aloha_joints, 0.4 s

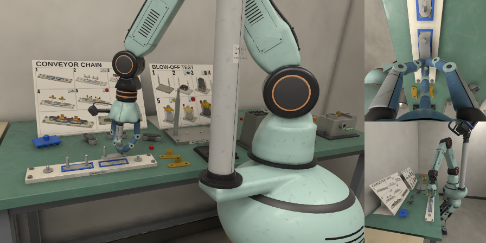R joints -51 25 121 -6 26 86, 245 343 59, 0 8 -100, 87 -49 -4, 2, tips 0 -8 146, 8 4 147, -8 5 146. Torso joints 290. Base. Camera -490 492 394, 86 -40 -31, -40 -91 7
[-0.892, 0.443, 2.115, -0.103, 0.452, 1.495, 0.01, 0.000, -0.008, 0.146, 0.008, 0.004, 0.147, -0.008, 0.005, 0.146, 0.290, 0.000, 0.000, 0.000]

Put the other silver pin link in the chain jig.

[-0.850, 0.487, 2.104, 0.069, 0.428, 1.359, 0.00, 0.000, 0.004, 0.139, -0.010, -0.006, 0.135, 0.008, -0.003, 0.136, 0.290, 0.000, 0.000, 0.000]
